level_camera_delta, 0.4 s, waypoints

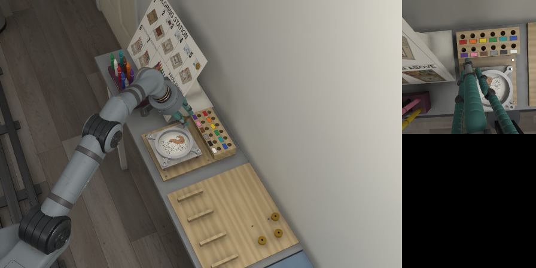R -2 1360 1069, 38 89 25, 86 -23 -46, 32. Base. Camera 2295, 3 81 59, 100 -4 0

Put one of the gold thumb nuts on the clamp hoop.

R499508499499500500492
